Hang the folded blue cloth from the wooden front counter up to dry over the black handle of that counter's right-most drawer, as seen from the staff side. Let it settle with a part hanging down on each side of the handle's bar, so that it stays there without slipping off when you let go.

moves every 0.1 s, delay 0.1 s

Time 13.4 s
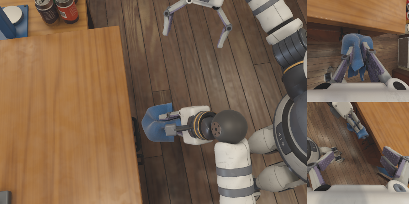C567 R524652357481582447404497528120e561655424 L511687316457584532487459590021e552666237

L478526501497505485500
L478526500497505486500
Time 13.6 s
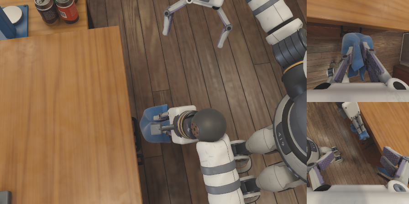C567 R524652357481582446404497528120e561655424 L507692316468589532486462592021e550667240

L485518500497503491500
hold
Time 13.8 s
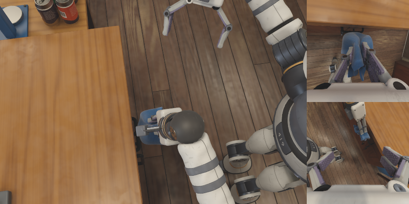C567 R524652357481582447404497528120e561655424 L503697316478592531486465593021e549669244

hold
hold
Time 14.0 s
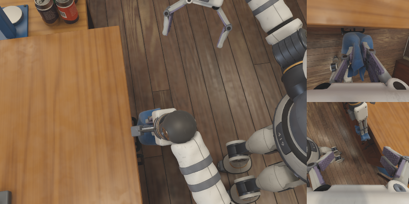C567 R524652357481582446404497528120e561655424 L502698316479593531486466593021e548669246

hold
hold
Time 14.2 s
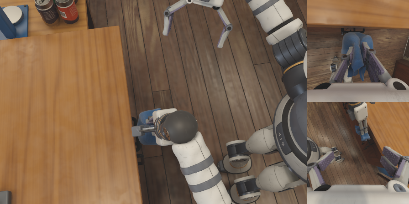C567 R524652357481582446404497528120e561655424 L502698316478593531486466593021e548669246

hold
L493503499499499501500e498504505
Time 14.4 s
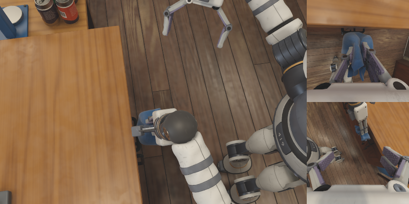C567 R524652357481582446404497528120e561655424 L502698316478593531486466593021e548669246

L486507500
L483510501499498502500
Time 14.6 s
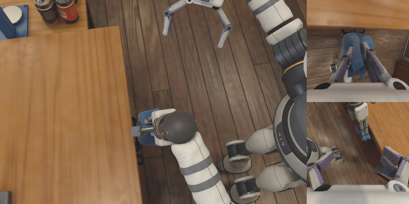C567 R524652357481582446404497528120e561655424 L500698316478593530486466593021e548670246

L484511501
L488513500499498502500
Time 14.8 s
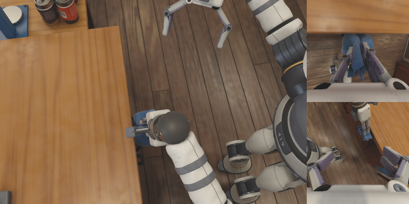C567 R524652357481582446404497528120e561655424 L497701316476592530485466593021e548671248

L491516501
L493518501499499501500
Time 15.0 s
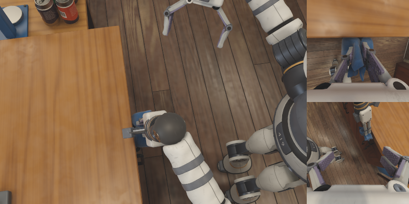C567 R524652357481582446404497528120e561655424 L495703316475592530485466593021e548672249

L495519502
L495519503499499501500e499512501
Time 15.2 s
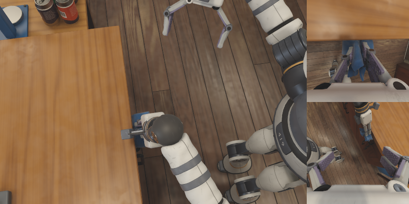C567 R524652357481582446404497528120e561655424 L493707317475592529485466593021e547674249

L495519505499499501500e499512504
L494517507499499502500
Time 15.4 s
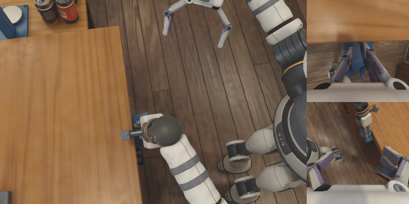C567 R524652357481582446404497528120e561655424 L493711317474592529485466593021e547676249

L494516509499499503500
L492517509499498504500
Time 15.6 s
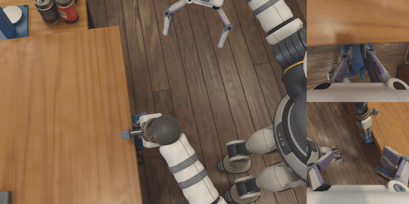C567 R525652357481582446404496528120e561655424 L492713319472592529485466593021e547678250

L491517508499498503500
L491515505498497505500
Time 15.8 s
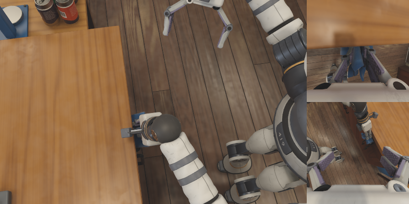C567 R524652357481582446404497528120e561655424 L491717321470591529486466593021e547679251

L491515502498496506500
L492514498498495509500e500509495
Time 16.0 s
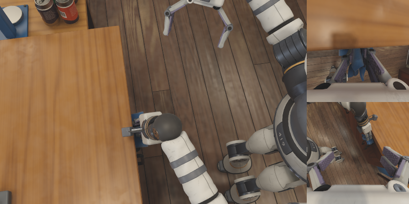C567 R525652357481582446404496528120e561655424 L489720322465590527486466593021e546680251

L493511494497495511500e502509490
L495509491497495515500
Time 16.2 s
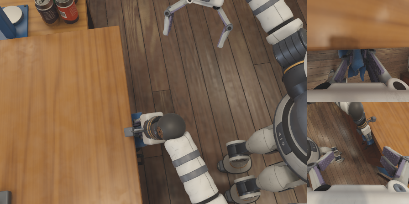C567 R524652357481582446404497528120e561655424 L488722322458587525485466593021e547682251

L497505492496495517500
L498505495496496519500
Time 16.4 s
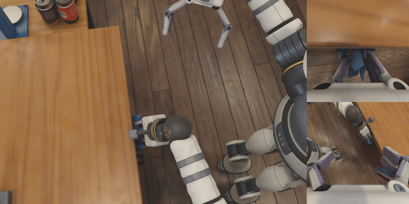C567 R524652357481582446404497528120e561655424 L487723320449583523486466593021e547683248

L498504499495498520500e501507494
L498504501495500521500
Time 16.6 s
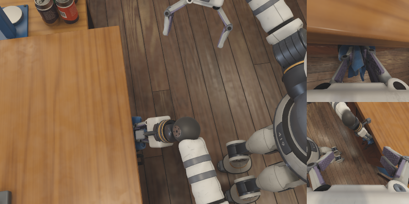C567 R524652357481582446404497528120e561655424 L487724320438576520488466593021e547683246

L498504503495501520500
L498504503496501514500
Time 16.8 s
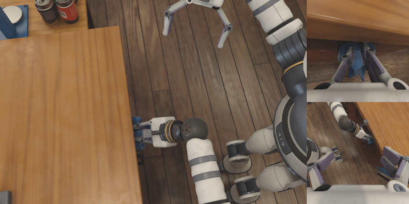C567 R525652357481582446404497528120e561655424 L487724320428567518493468594021e547685245

hold
hold
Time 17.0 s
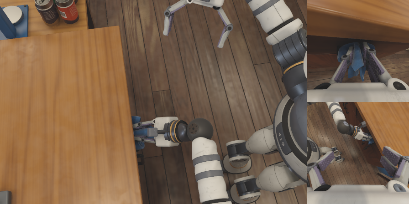C567 R525652357481582446404497528120e561655424 L487724321423562517496469595021e547686245

hold
hold
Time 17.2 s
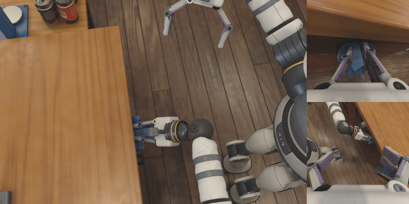C567 R525652357481582446404497528120e561655424 L487724321423561517496469595021e547686245

hold
hold
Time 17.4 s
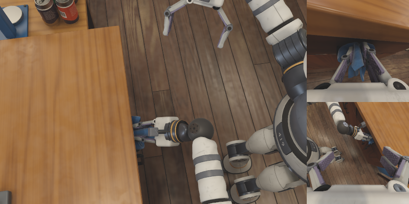C567 R525652357481582446404497528120e561655424 L487725321423561517496469595021e547686245

hold
hold
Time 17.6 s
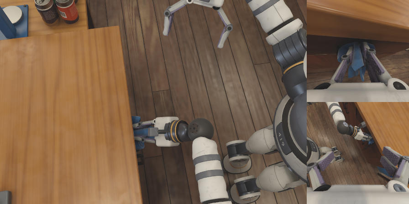C567 R525652357481582446404497528120e561655424 L487724321423561517496469595021e547686245

hold
hold
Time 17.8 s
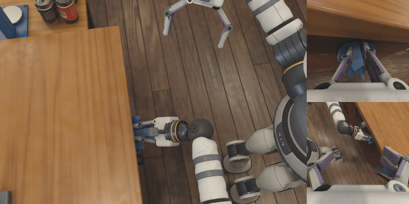C567 R525652357481582446404497528120e561655424 L487724321423561517496469595021e547686245

hold
hold
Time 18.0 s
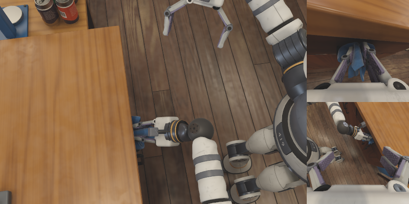C567 R525652357481582446404497528120e561655424 L487724321423561517496469595021e547686245

L498501500500500500528
L499500500500500500540
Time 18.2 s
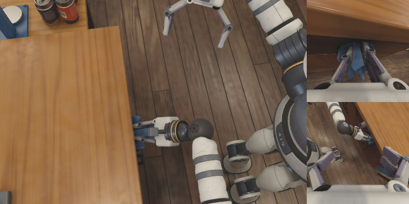C567 R525652357481582446404497528120e561655424 L487724321423561517496469595021e547686245

L499500500500500500540
L499500500499500501540
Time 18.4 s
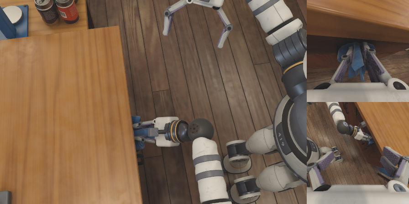C567 R524652357481582446404497528120e561655424 L488724321423561517496469595021e548686245

L499501500499500501540
L500501500499500500526
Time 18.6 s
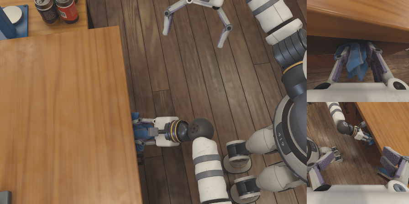C567 R524652357481582446404497528120e561655424 L487724321422561517497469595055e547686245

hold
L501501500500500499540
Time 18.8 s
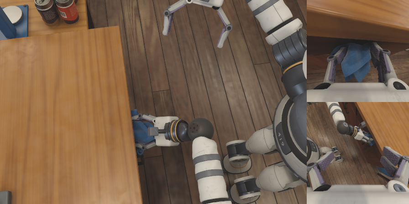C567 R524652357481582446404497528120e561655424 L487724321422561517497470595069e547686245

L502499500500500500540
L503497500500500500540
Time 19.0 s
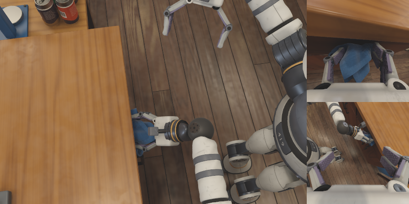C567 R524652357481582446404497528120e561655424 L487724321423561517497470595089e547686245

L504495499
L506493500
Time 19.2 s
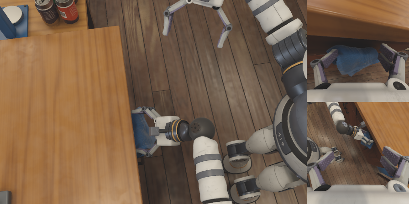C567 R524652357481582446404497528120e561655424 L488723321422561517497470595109e547685245

L509490500e501497498
L511487499e501496497
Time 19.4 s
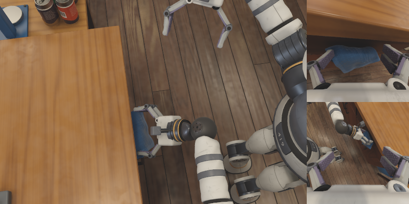C567 R524652357481582446404497528120e561655424 L489722321422561517497470595120e547684245

L514485498e501494496
L517483497
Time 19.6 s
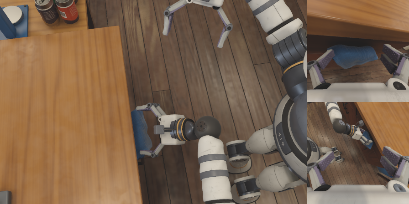C567 R524652357481582446404497528120e561655424 L492719320422561517497470595120e548684244

L522480496
L526478495
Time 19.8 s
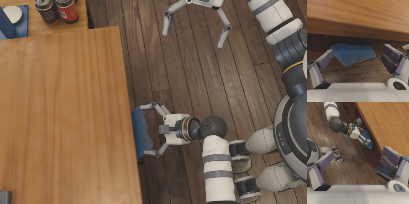C567 R524652357481582446404497528120e561655424 L495716320422561517497470595120e548682243

L530476493e503486493
L533474491e503486493
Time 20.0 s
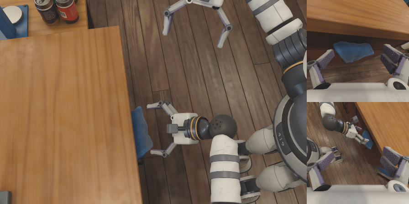C567 R524652357481582446404497528120e561655424 L501711319422560517497469595120e548679242

L536473490e504484493
L535475490e503484495
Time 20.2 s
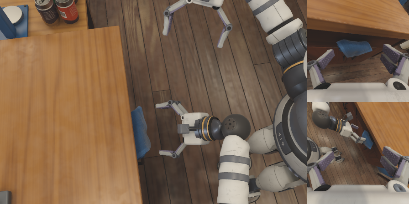C567 R524652357482582446404497528120e561655424 L508706317422561517497469595120e549676240

L523483493e503486498
L510494497e501494500
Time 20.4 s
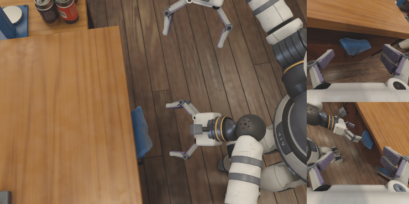C567 R524652357481582446404497528120e561655425 L514701315422560518498469595120e550673239

hold
hold
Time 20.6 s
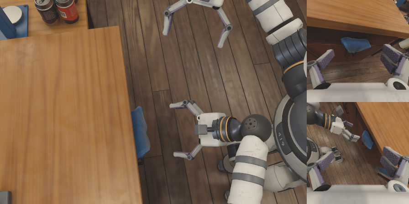C567 R524652357481582446404497528120e561655424 L515700315422561517497469595120e550672238

hold
hold
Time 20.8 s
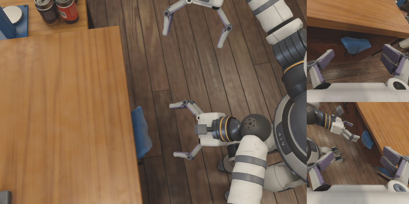C567 R524652357481582446404497528120e561655425 L515700315422561517497470595120e550672239

hold
hold
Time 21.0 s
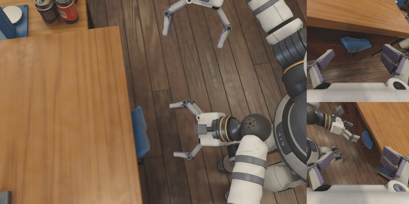C567 R524652357481582446404497528120e561655425 L515700315422561517497470595120e550672239

hold
hold
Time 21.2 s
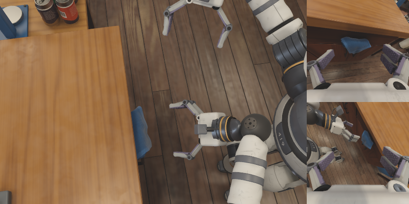C567 R524652357481582446404497528120e561655425 L515700315422561517497470595120e550672239

hold
hold
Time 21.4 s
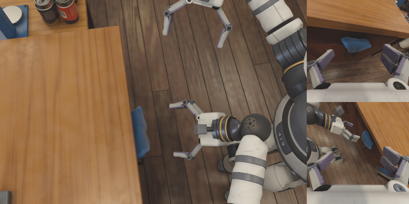C567 R524652357481582446404497528120e561655425 L515700315422561517497470595120e550672239

hold
hold
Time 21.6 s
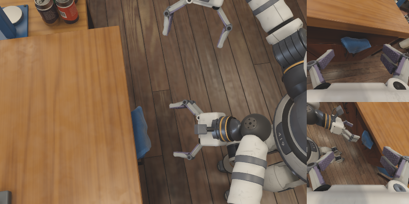C567 R524652357481582446404497528120e561655425 L515700315422561517497470595120e550672239

hold
hold
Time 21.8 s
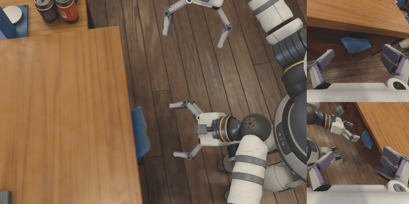C567 R524652357481582446404497528120e561655425 L515700315422561517497470595120e550672239

hold
hold
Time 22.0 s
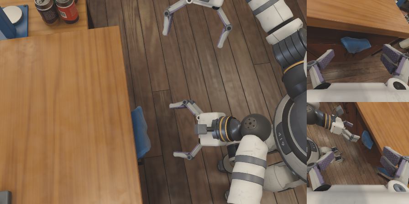C567 R524652357481582446404497528120e561655425 L515700315422561517497470595120e550672239

hold
hold
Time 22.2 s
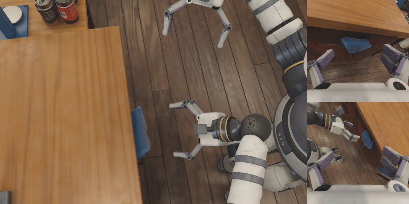C567 R524652357481582446404497528120e561655425 L515700315422561517497470595120e550672239

hold
hold
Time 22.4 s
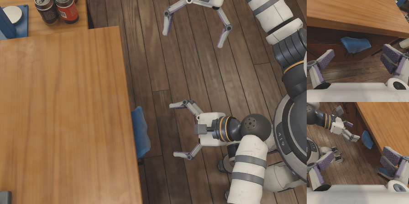C567 R524652357481582446404497528120e561655425 L515700315422561517497470595120e550672239

hold
hold
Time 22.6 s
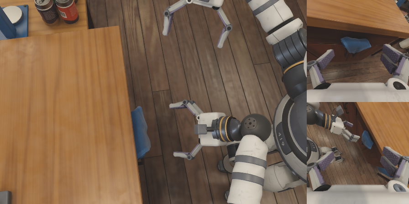C567 R524652357481582446404497528120e561655425 L515700315422561517497470595120e550672239

hold
hold
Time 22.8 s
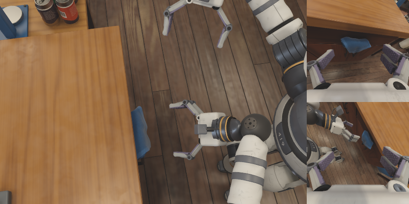C567 R524652357481582446404497528120e561655425 L515700315422561517497470595120e550672239

hold
hold
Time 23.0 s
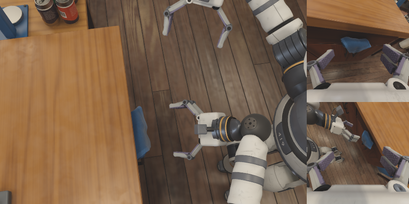C567 R524652357481582446404497528120e561655425 L515700315422561517497470595120e550672239

hold
hold
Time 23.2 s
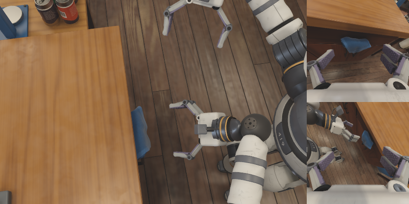C567 R524652357481582446404497528120e561655425 L515700315422561517497470595120e550672239

done
